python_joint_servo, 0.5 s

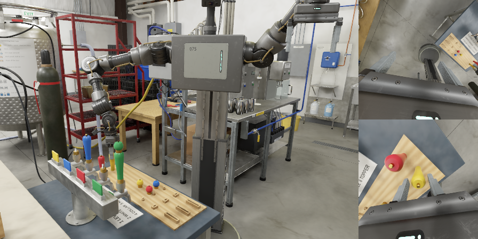R joints 60 73 -122 110 -32 -25 -4, 251 -481 99, -1 0 -100, -87 -49 0, 48. L joints -29 147 38 89 -84 47 125, 493 396 671, 0 0 -100, 0 -100 0, 110. Torso joints 916. Base. Camera 1350 267 655, -92 -30 -26, -31 95 1
right.servo_j([1.043, 1.274, -2.129, 1.915, -0.562, -0.442, -0.073])
right.gripper.move(0.048)
left.servo_j([-0.504, 2.560, 0.671, 1.557, -1.468, 0.822, 2.185])
left.gripper.move(0.110)
torso.move(0.916)
base.move(0.000, 0.000, 0.000)

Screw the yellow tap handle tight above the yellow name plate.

right.servo_j([1.031, 1.267, -2.131, 1.902, -0.543, -0.443, -0.089])
right.gripper.move(0.008)
left.servo_j([-0.505, 2.561, 0.670, 1.555, -1.468, 0.823, 2.184])
